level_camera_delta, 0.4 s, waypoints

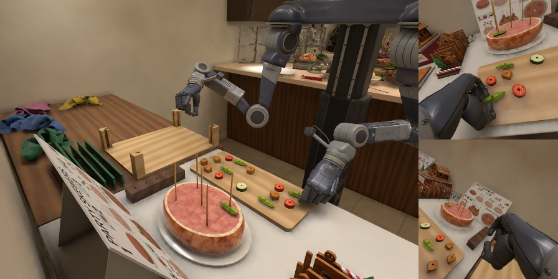R -64 305 839, 2 87 -49, -41 -44 -80, 5, tips 17 33 106, 18 62 108, 6 44 74, -10 40 66, -21 39 60. L 287 475 584, -26 95 16, 54 0 84, 4, tips 18 -33 106, 19 -59 108, 7 -44 68, -10 -40 61, -21 -40 55. Base. Camera 489, 0 43 90, 100 -1 0

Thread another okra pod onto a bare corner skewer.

R500500500500500500499t500500500i500500500m500500500r500500499l500500500 L491454495500503500498t499499499i501503499m500500500r500499499l500499499 B500500500
